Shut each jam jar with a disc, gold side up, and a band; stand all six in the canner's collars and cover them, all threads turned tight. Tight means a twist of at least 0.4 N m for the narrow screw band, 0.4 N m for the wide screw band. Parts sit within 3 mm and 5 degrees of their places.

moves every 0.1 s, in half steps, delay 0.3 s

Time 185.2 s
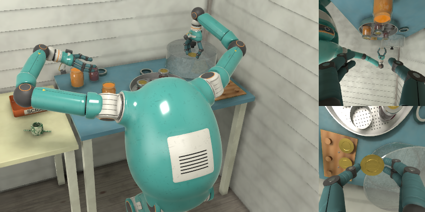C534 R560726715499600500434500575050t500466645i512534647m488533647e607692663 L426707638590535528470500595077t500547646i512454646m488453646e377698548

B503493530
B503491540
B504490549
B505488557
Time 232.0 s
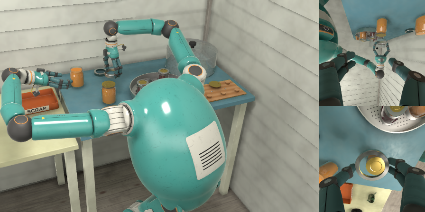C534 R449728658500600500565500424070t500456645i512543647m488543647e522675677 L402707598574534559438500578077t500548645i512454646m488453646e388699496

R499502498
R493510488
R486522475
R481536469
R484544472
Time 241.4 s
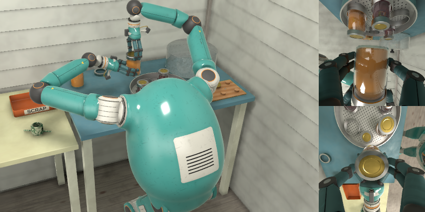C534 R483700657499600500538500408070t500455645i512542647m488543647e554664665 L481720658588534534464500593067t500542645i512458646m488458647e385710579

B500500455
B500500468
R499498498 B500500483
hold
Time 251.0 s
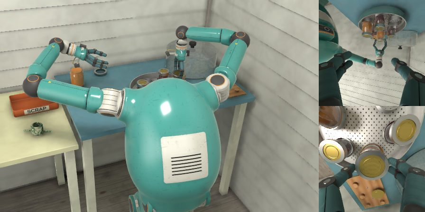C534 R539739685500600500487500599074t500454645i512545646m488545647e607676654 L441707651593534514485500599091t500555645i512446647m488446646e379700570

R571490516500516500500
R593520522500520500500
R604540523500524500500
R602546524500524500500e557520463
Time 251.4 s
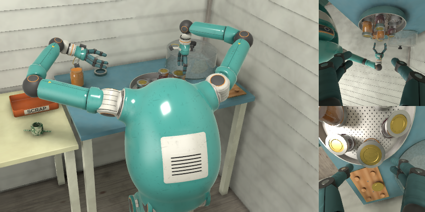C534 R548733687500600501493499600087t500447645i512551646m488552647e613675650 L440707651593534514485500599091t500555645i512446647m488446646e379700570

R598548523500524500500e549516465
R593546522500524500500e541516468
R580540519500524500500
R565534515500522500500
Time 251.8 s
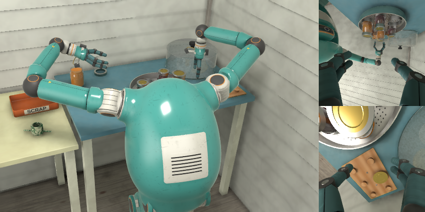C534 R571742692500600500511500599087t500447645i512551646m488552647e626680642 L441707651593534514485500599091t500555645i512446647m488446646e379700570

R545522513500518500500
R529514508500512500500
R515508503
hold
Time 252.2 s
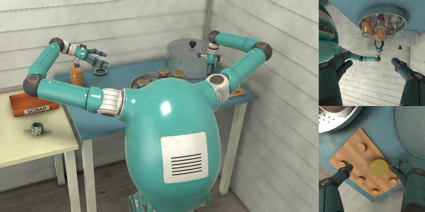C534 R585750695500600500527500596087t500447645i512551646m488552647e631683637 L441707651593534514485500599091t500555645i512446647m488446646e379700570

R500500500
hold
R503500500t500504500i500496500m500497499
R514508502t500507501i500497501m500498500
R526518505t500512500i500493500m500494500
R532530508t500501500i500498500m500498500
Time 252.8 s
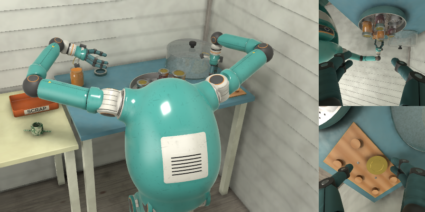C534 R587751696500600500529500596087t500447645i512551646m488552647e632683636 L441707651593534514485500599091t500555645i512446647m488446646e379700570

R531540507t500505500i500494500m500493500
R518538504t500495500i500501500m500501500
R506530501i500502500m500501500
R500520500t500496500
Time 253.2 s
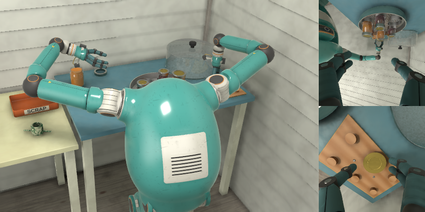C534 R593756697500600500529500596075t500455645i512546647m488547647e634685635 L441707651593534514485500599091t500555645i512446647m488446646e379700570

R500512500
hold
hold
R500500500
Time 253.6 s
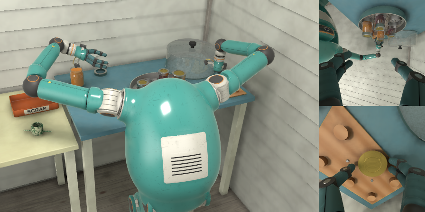C534 R595762697500600500529500596078t500452645i512547647m488547647e634686636 L441707651593534514485500599091t500555645i512446647m488446646e379700570

hold
Rt500505500i500496500m500496500
Rt500506500i500495500m500495500
Rm500495500
Rt500504500i500495500m500495500
Rt500501500i500499500m500499500
Rt500501500i500499500m500499500
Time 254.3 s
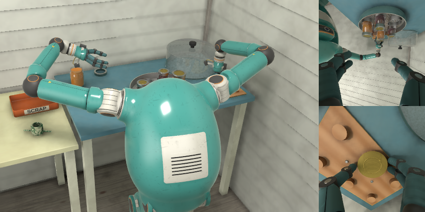C534 R595762697500600500529500596068t500457645i512542647m488542647e634686636 L441707651593534514485500599091t500555645i512446647m488446646e379700570

Rt500501500i500499500m500499500
Rt500502500
hold
Ri500498500m500498500
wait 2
R500486500500498500500
R498468501500490500500t500502500
R498448504500468500500
R498432507500446500500
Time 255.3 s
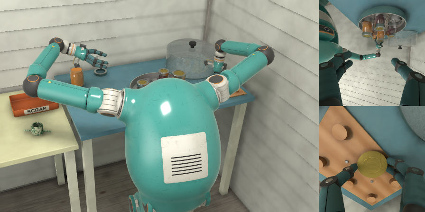C534 R595761697500600500529500596065t500458646i512541647m488541647e634686636 L441707651593534514485500599091t500555645i512446647m488446646e379700570

R495416516500430500500e486478508
R490406530500422500500
R484408548499420498500
R479422562499420498500
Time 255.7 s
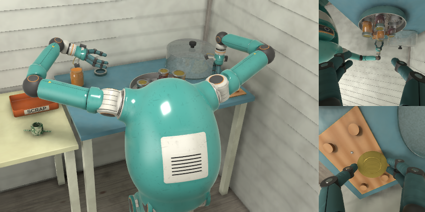C534 R594746699500600500492500600065t500459646i512541647m488541647e633683635 L441707651593534514485500599091t500555645i512446647m488446646e379700570

R479440562502420499500
R482456552502424499500e448486538
R487468538502440499500
R491478525502462499500
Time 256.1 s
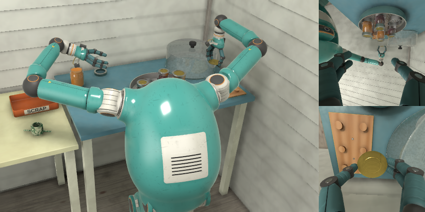C534 R590729711499600500437500577065t500459646i512541647m488541647e623680645 L441707651593534514485500599091t500555645i512446647m488446646e379700570

R495490514500480500500
R499498506500494500500
hold
hold
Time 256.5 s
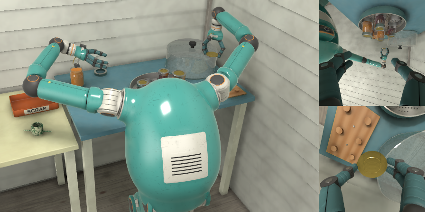C534 R588724717500600500415500553065t500459646i512541647m488541647e616678649 L441707651593534514485500599091t500555645i512446647m488446646e379700570

hold
B500499504
B501498512
B502497520
B502495528
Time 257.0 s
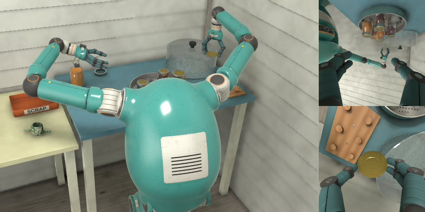C534 R588724718500600500415500553065t500459646i512541647m488541647e615678650 L440707651593534514485500599091t500555645i512446647m488446646e379700569

B502494536
B503493544
B504492551
B504491557
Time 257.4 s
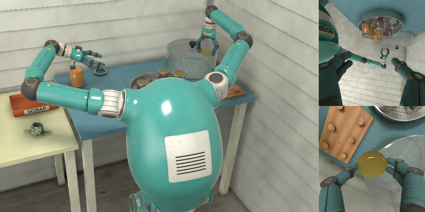C534 R575724724500600500411500546065t500459646i512541647m488541647e608678658 L434707645591534522477500597091t500555645i512446647m488446646e380700559

B505490562
B505489567
B505488572
B506488576
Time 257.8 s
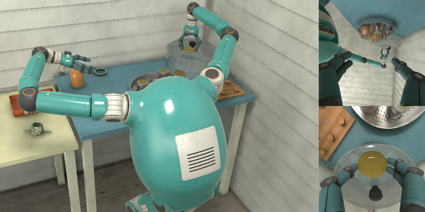C534 R548724734500600500405500530065t500459646i512541647m488541647e592678675 L422707632586534537460500592091t500555645i512446647m488446646e383700537

B506487578
B506487580
B506487581
B506487581
